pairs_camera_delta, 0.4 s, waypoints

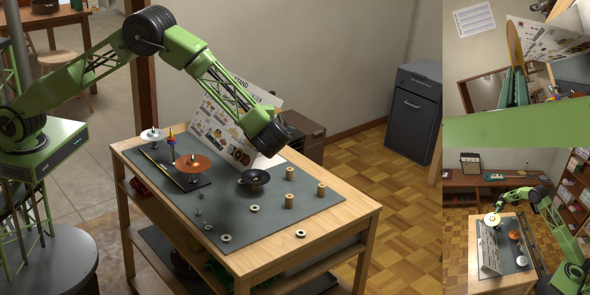R 132 -115 1708, -4 -37 93, 1 93 37, 2. Base. Camera 1805, 0 -87 -50

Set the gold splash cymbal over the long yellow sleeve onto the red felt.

position x=-134 y=+20 z=+40 rotation rx=+4.2 ry=+6.2 rz=+3.5 grip=-2 | base forward=+0 left=+0 turn_left=+0.0
